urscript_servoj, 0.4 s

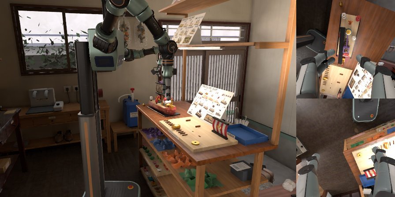R joints -28 137 122 116 -43 -58, 411 -361 362, 0 0 -100, 0 100 0, 126, tips 0 -75 146, 12 74 147, -12 74 147. L joints 10 71 96 74 -103 -140, 427 534 352, -3 -2 -100, 83 55 -3, 52, tips 0 35 145, 12 -34 147, -12 -34 147. Torso joints 880. Base. Camera 335 -1398 593, -2 97 -24, 100 2 -1
servoj([-0.4881, 2.3845, 2.1252, 2.0289, -0.7428, -1.0075]) # right
rq_move(0) # right
set_thumb([0.000, -0.075, 0.146]) # right
set_index([0.012, 0.074, 0.147]) # right
set_middle([-0.012, 0.074, 0.147]) # right
servoj([0.1712, 1.2425, 1.6725, 1.2836, -1.7946, -2.4499]) # left
rq_move(150) # left
set_thumb([0.000, 0.035, 0.145]) # left
set_index([0.012, -0.034, 0.147]) # left
set_middle([-0.012, -0.034, 0.147]) # left
set_torso([0.880])
set_base([0.000, 0.000, 0.0000])

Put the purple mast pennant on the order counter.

servoj([-0.4893, 2.3851, 2.1237, 2.0307, -0.7421, -1.0094]) # right
servoj([0.1061, 1.2714, 1.7051, 1.2877, -1.7095, -2.5493]) # left
rq_move(149) # left
set_thumb([0.000, 0.036, 0.145]) # left
set_index([0.012, -0.034, 0.146]) # left
set_base([0.000, 0.000, -0.0005])
